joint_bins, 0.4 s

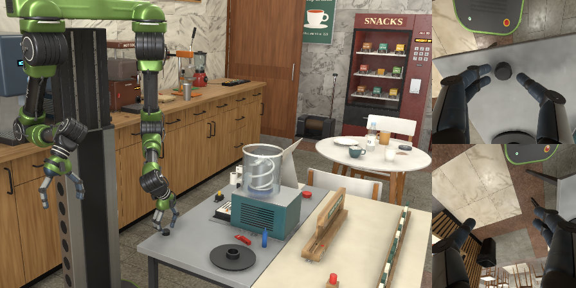R joints -3 -36 143 -41 -98 -91, 268 -284 1032, 18 0 -98, 3 100 1, 100, tips 0 -59 145, 12 58 147, -12 58 146. L joints -37 -13 89 -31 -100 -52, 297 129 794, 0 0 -100, 0 100 0, 43, tips 0 30 146, 12 -30 147, -12 -30 146. Torso joints 773. Base. Camera 1525 -831 1623, -67 68 -29, 71 71 3

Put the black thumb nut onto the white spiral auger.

128 128 128 128 128 128 202 128 128 128 128 128 128 128 128 128 128 130 120 128 133 131 84 128 130 129 128 127 128 128 127 128 128 128 128 128
